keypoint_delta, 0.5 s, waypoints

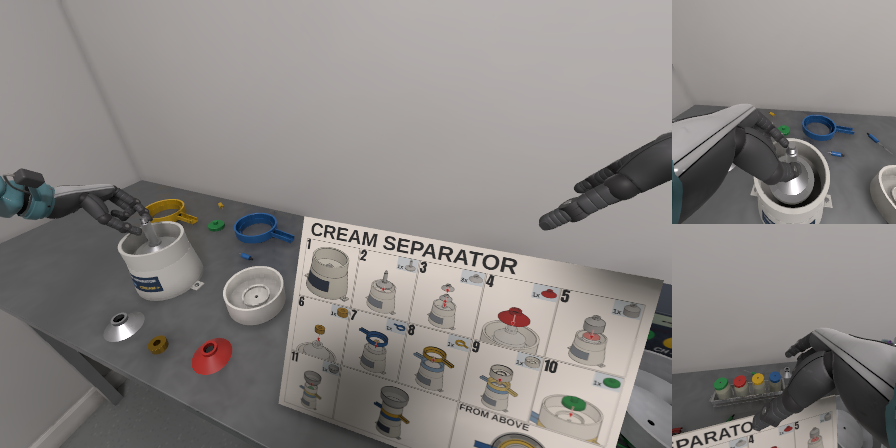R 254 145 250, -38 79 47, 77 -1 64, 67, tips 15 -9 124, 16 102 125, 6 44 74. L -407 320 460, 64 77 7, 9 1 -100, 17, tips 14 -25 124, 15 -69 125, 7 -44 74. Base. Head 6 35. Camera 482, 0 57 82, 100 0 0

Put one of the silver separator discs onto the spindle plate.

R556541582537517485473517451t500525501i500475500m500500500 L538416462500501526492501516t500500500i500499500m500500500 B500500500 E501500
